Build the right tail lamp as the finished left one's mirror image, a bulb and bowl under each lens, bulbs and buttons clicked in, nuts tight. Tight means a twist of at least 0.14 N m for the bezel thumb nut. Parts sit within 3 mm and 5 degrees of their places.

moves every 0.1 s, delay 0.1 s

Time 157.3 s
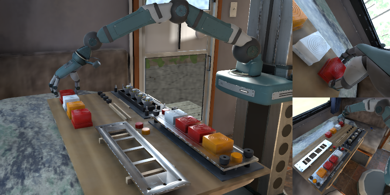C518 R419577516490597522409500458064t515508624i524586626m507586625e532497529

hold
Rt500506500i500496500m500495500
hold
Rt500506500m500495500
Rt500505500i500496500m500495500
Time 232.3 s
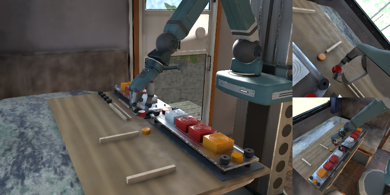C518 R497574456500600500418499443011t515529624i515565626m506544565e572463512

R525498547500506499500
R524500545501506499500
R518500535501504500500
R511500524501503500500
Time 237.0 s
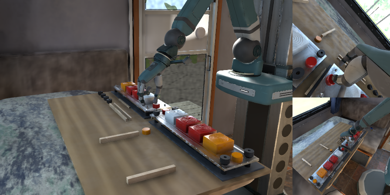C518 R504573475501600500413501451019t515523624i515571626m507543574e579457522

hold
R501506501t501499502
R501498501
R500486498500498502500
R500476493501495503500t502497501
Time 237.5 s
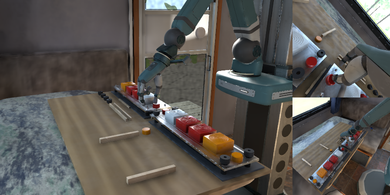C518 R504573475502600501413502451018t515524625i515571626m507543574e580457522

R499478486503491504500t500499500
R498487479504487505500t500500499
R498495474505485506500
R499497472505485507500
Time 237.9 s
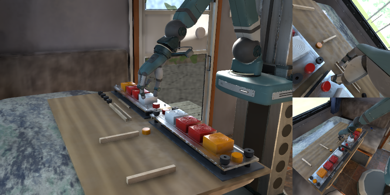C518 R503565470496600504419499441020t516522625i515571626m507543574e583456523

R499499472505484507500
R499500471505484507500
R499501471506484507500
R500501471506484507500
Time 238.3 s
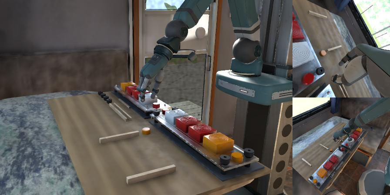C518 R502565459485598510435497424020t516522625i515571626m507543574e581458519

R500502471505485507500
R500503472505486507500
R500508473505486507500
R500513475504487506500
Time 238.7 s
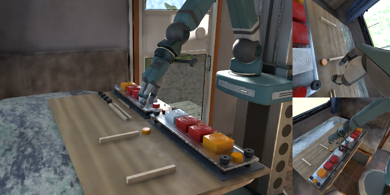C518 R501565447473595513453499412020t516522625i515571626m507543574e578460513

R500522482503491505500
R500530490501495503500
R500528495500498501500
R501520498
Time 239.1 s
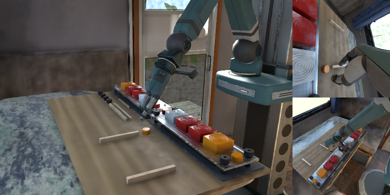C518 R500574440464592513466500406020t516522625i515571626m507543574e574465506

R501510500
hold
hold
hold
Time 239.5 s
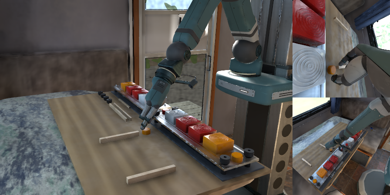C518 R501579439464592513466500406020t516522625i515571626m507543574e572467504

R500500500
R500501499
R500504499
R500507500
R500510501
R500510501
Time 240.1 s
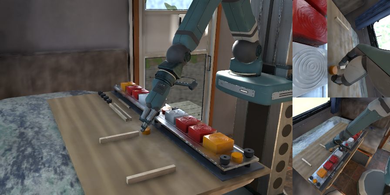C518 R501581439464592513466500406020t516522625i515571626m507543574e571468503

R500508500
R500505500
hold
hold
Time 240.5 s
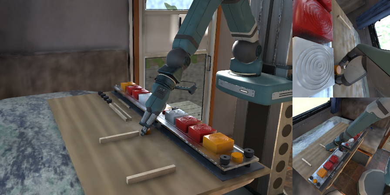C518 R501584439464592513466500406020t516522625i515571626m507543574e570469502

R500500500t499505500i500494500
hold
Rt500505500i500494500
Rt500505500i500494500
Rt500502500i500496500
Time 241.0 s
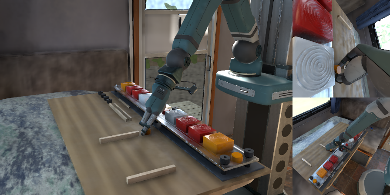C518 R501584439464592513466500406013t515527625i515566626m507543574e569469502

Rt500504499i500495498m500500499
Rt500506498i501493497m500500497
Rt500508498i501492498
Rt501509498m500500497
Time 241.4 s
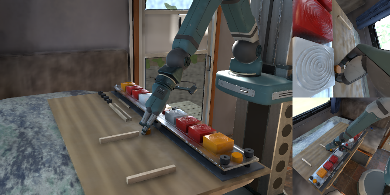C518 R501584439464592513466500406012t515527625i515564625m507544573e569469502

Rm500500497
Rm500500497
Ri501492498m500500497
R500497500m500500497
